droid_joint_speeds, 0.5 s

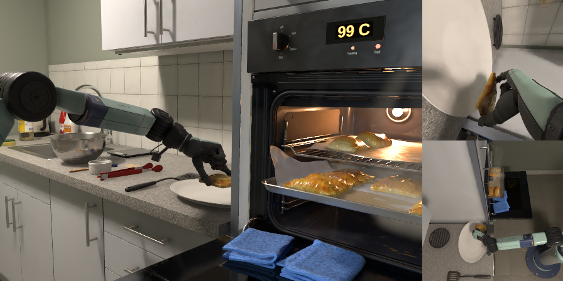R joints -3 49 2 53 -59 49 16, 790 -96 59, 0 -74 -67, 100 0 0, 62, tips 16 -6 124, 15 98 125, 6 45 63, -10 43 56, -22 42 51. Camera -5 -807 307, 72 68 -13, 69 -73 1

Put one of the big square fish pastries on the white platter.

[-0.04, 0.30, 0.00, -0.40, 0.03, 0.13, -0.04, 0.51, 0.000, 0.000, 0.000, 0.000, 0.000, 0.000, 0.000, 0.000, 0.000, 0.000, 0.000, 0.000, 0.000, 0.000, 0.000]
